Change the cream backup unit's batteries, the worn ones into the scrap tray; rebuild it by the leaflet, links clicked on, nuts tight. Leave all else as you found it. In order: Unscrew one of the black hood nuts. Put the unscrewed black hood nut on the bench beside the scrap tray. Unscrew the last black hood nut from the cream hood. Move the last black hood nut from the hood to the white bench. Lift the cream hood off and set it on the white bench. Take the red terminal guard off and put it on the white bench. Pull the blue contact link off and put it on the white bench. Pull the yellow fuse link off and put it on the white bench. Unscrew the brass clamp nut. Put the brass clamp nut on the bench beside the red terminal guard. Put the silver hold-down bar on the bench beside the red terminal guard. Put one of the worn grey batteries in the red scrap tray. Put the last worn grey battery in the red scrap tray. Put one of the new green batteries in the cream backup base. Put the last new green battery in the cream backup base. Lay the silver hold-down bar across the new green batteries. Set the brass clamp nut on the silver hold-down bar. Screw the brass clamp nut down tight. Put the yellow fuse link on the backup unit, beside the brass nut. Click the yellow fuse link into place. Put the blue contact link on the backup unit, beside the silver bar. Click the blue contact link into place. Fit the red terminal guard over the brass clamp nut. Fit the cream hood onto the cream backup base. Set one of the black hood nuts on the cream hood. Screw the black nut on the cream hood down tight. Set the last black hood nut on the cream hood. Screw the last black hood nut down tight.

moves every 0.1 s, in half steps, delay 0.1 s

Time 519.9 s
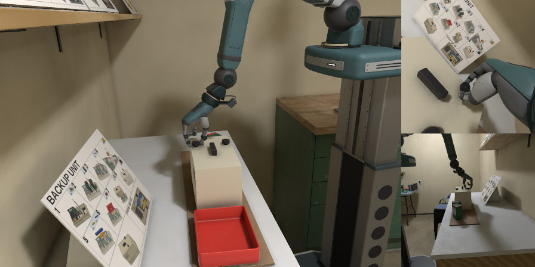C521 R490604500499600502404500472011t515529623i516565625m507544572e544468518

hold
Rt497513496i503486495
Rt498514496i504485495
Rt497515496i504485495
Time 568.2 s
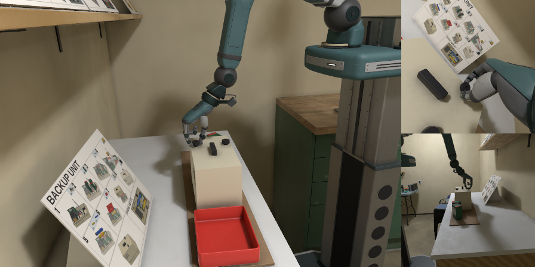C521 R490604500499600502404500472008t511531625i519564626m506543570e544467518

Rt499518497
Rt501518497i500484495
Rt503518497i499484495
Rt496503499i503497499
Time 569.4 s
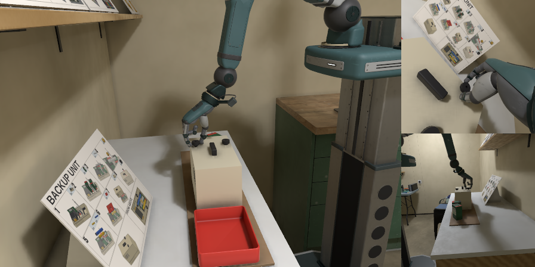C521 R490604500500600502404500472015t512526625i517569626m506543570e544467518

Rt503515497i501485497
Rt499515497i502484497
hold
Rt498515497i503485496
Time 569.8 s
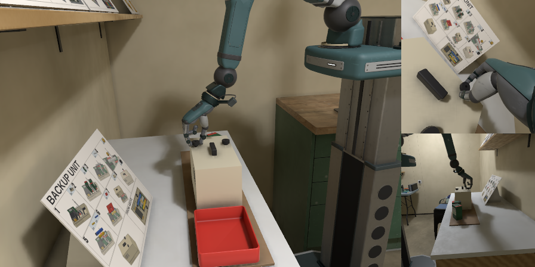C521 R490604500499600502404500472009t513530625i516565626m506543570e544467518

Rt499515496i504485495
Rt499516496i504485495
Rt501517496i504485495
Rt502518497i503485495
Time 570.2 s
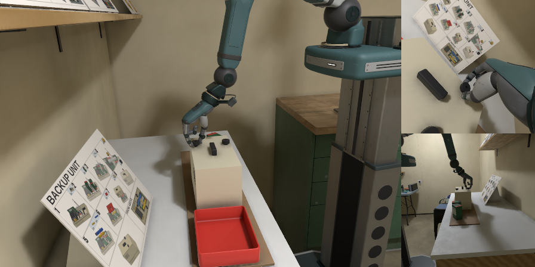C521 R490604500499600502404500472007t506531624i520563625m506543570e544467518

Rt503517498i501485496
Rt505516498i499485496
Rt499501500i502498500
Rt498499501i504501500
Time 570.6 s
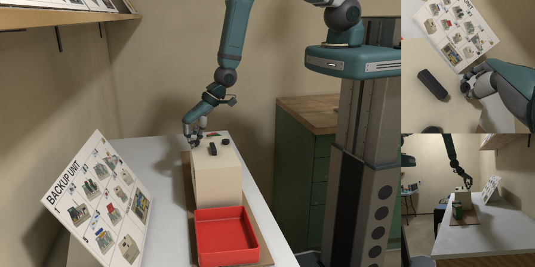C521 R490604500499600502404500472000t501537624i527559625m506543570e544467518

Rt497497501i504503500
Rt499496500i501504500
Rt505494500i496506500
Rt511492500i489507500
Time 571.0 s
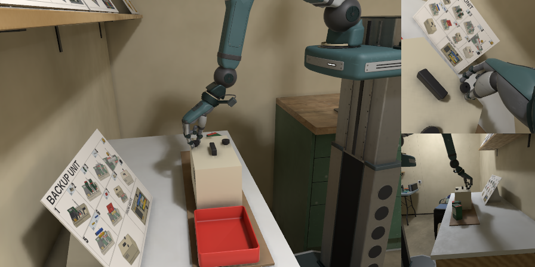C521 R490604500500600502404500472004t499533625i530562625m506543570e544467518

Rt514493500i487506500
Rt511497500i490502500
Rt506505499i495494499
Rt503513497i500487497
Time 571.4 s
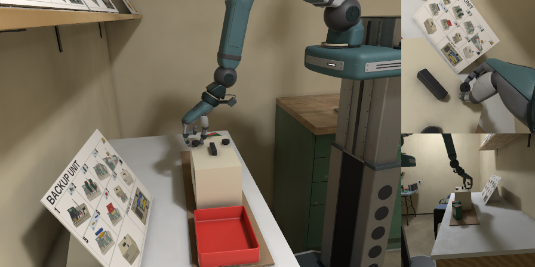C521 R490604500500600502404500472014t514527625i516568626m506543570e544467518

Rt501516496i501484496
Rt498514497i502486497
hold
Ri503486496
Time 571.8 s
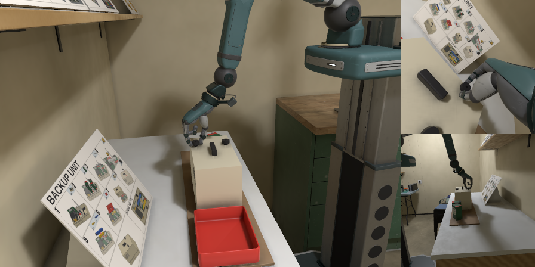C521 R490604500500600502404500472008t513530625i516564625m507543570e544467518

Rt500514496
Rt500514496
Rt500515496i502486495
hold
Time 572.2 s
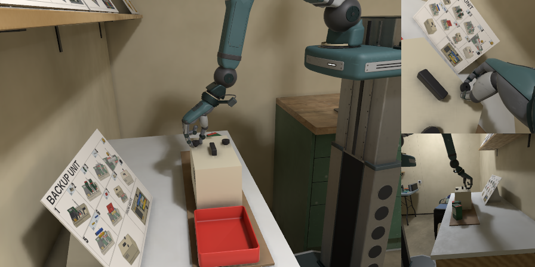C521 R490604500499600502404500472008t510531624i517563625m506543570e544467518

Ri502486496
hold
Rt501499500i502502500
Rt500496501i502505500
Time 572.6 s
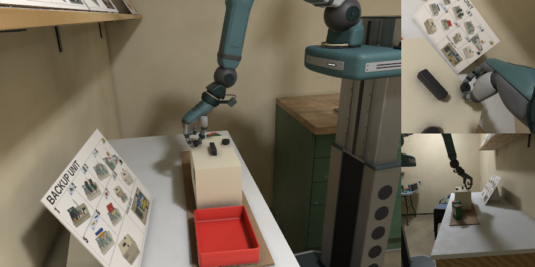C521 R490604500499600502404500472006t507532624i520563626m506543570e544467518

Rt500495501
Rt501496500i499504500
Rt504497500i496503500
Rt506498500i494502500
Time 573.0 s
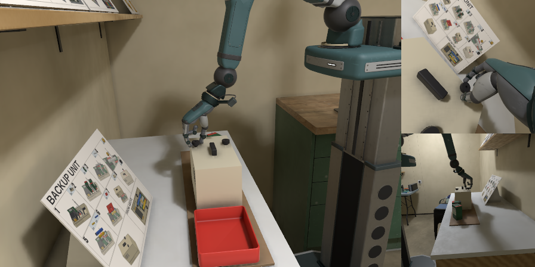C521 R490604500500600502404500472014t508527625i521568626m506543570e544467518

Rt506500500i495500500
Rt504505499i498495499
Rt502512498i500488498
Rt501516497i501484497
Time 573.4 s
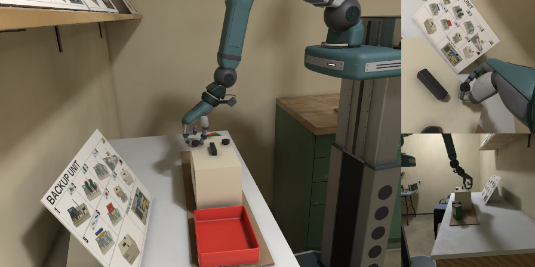C521 R490604500500600502404500472012t514528624i516567625m506543570e544467518

Rt498515497i502485497
hold
hold
Ri502486496
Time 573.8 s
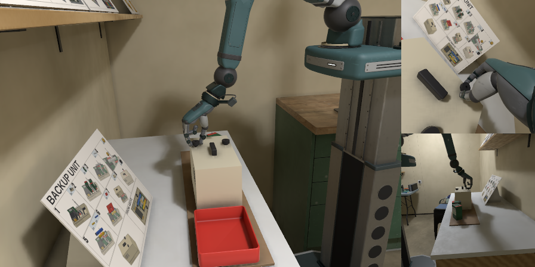C521 R490604500499600502404500472009t513530625i516565626m507543570e544467518

hold
hold
hold
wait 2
Rt503513496i501487496
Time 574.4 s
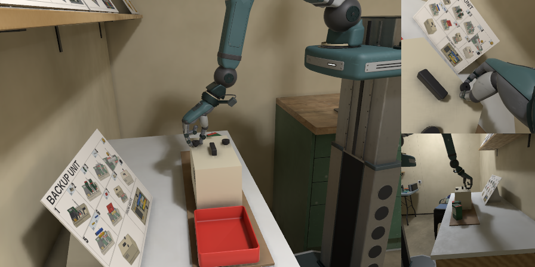C521 R490604500499600502404500472009t512530625i516565626m507543570e544467518

Rt502506498i500494498
Rt501498499i500502499
Rt500496500i500504500
hold
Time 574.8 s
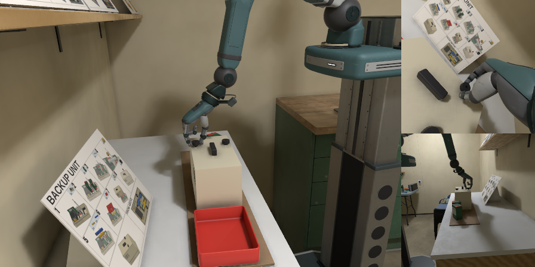C521 R490604500500600502404500472012t513528624i516566625m507543570e544467518

Rt501498500i500502500
Ri499501500
hold
Ri500499500
Rt501499500i500499500m500500502
hold
Rt501500500m500500502
R500498502m500500502
Rt500505500i500495500
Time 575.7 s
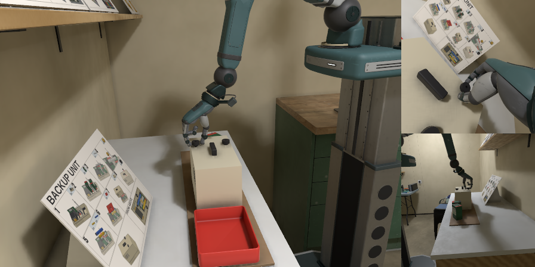C521 R490604500500600502404500472016t515525624i515569626m507543572e544467518

hold
Rt500505500i500494500
Rt500502499i500497499
Rt501507498i501492498m500501499
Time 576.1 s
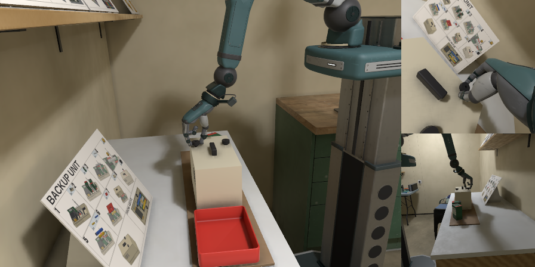C521 R490603500499600502404500472011t515528625i515566626m507543574e544467518

R500500500t501513496i502487495m500500497
Rt501514496i502485495
Rt501514496m500500497
Rm500500497
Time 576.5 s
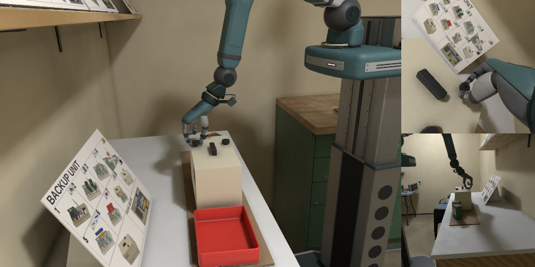C521 R490603500499600502404500472009t515529624i515564625m507543571e544467518

Rt501512497i502488497m500500497
Rt500507498i501492498m500500497
Rt500505499i501494499m500500497
Rm500500497
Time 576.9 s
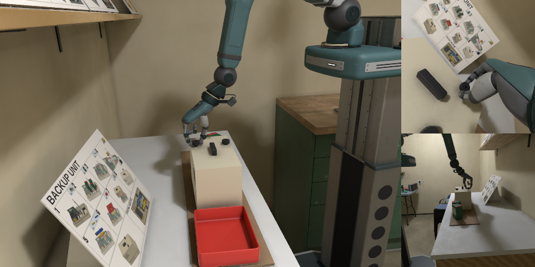C521 R490603500499600502404500472010t515529624i515565625m507543567e544467518

Rt500506499m500501498
hold
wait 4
R500494500
R500490500
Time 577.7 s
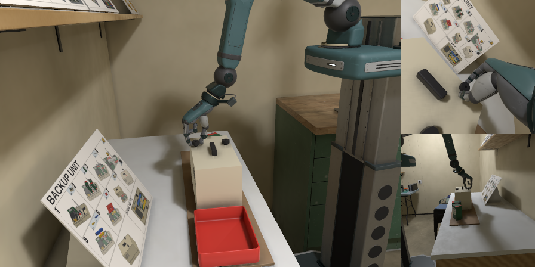C521 R490603500499600502404500472011t515529624i515565626m507544565e544467518

R500490500
R500492500
hold
R500498500
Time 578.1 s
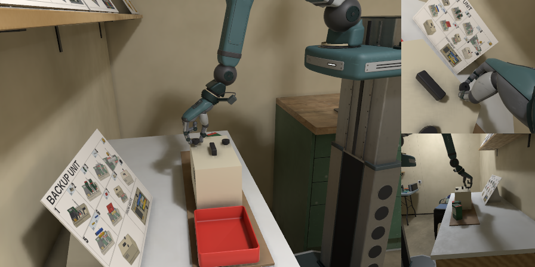C521 R490602500499600502404500472011t515529624i515565626m507544565e545466518

hold
hold
R500480500
R502460496
R511448474500494502500
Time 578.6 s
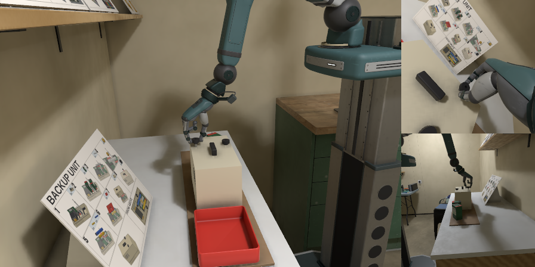C521 R490600500500600502404500472011t515529624i515565626m507544565e546464518

R523450445500488502500
R534470415500480500500
R542496397500476498500
R546516389500474500500t500507498i501492498m500500499
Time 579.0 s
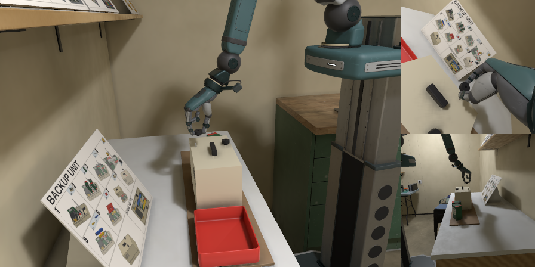C521 R494591490498600502406499465011t515529624i515565626m507544565e552457514

R546526389500474500500t500508498i501491498
R546528389500476500500t500510497i502489497
R546530389500476500500t500511497i502488497m500501499
R546530389498476500500t500513496i502487496
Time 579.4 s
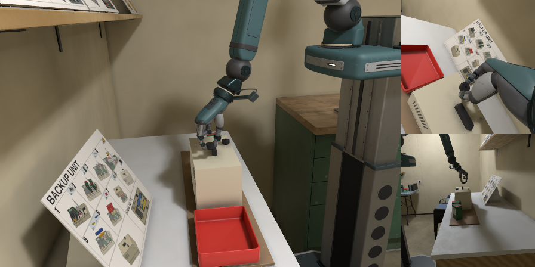C521 R503595469499600502414500448010t515529624i515564625m507544564e555461502

R548532389498476500500t501514496i502486495
R548532389498476500500
R548532389500476500500
R546532389500478500500i502486496
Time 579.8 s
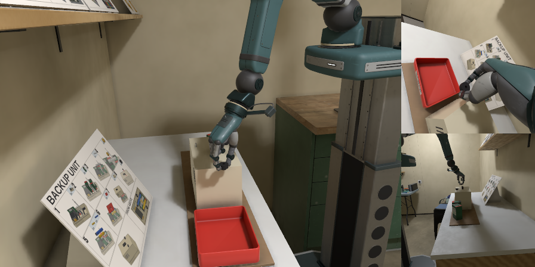C521 R512602447498600502424500434010t515530624i515564625m507545563e558468489

R546534391498480500500
R546538393498480500500
R546544395498480500500
R544550399498482500500
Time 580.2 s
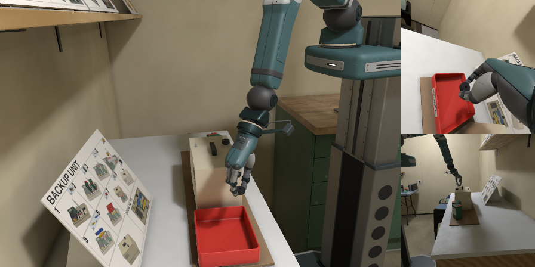C521 R521609425498600502435500424010t515530624i515564625m507545563e563477477

R542558403498484500500
R540568411498484500500
R534578419498486500500
R527588435498490500500
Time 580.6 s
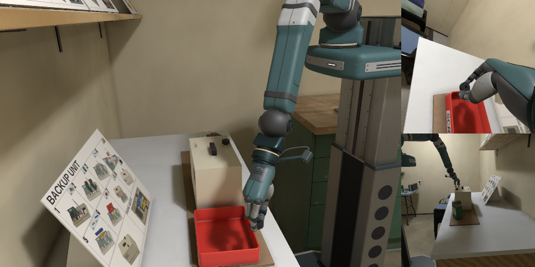C521 R529621405498600501445500416010t515530624i515564625m507545563e568492468

R519592454498494500500
R513578474498496500500
R506554490
R500526498
